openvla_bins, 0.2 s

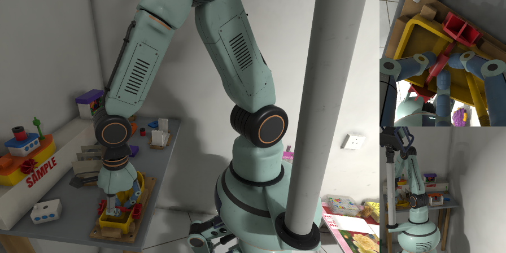R -192 221 535, -9 89 45, 10 -44 89, 16, tips 0 -18 146, 12 9 145, -13 9 145. Base. Camera 495, 5 -89 -46

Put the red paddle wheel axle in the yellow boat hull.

128 128 128 128 128 128 31 128 125 129 132 130 130 125 130 130 128 128 128
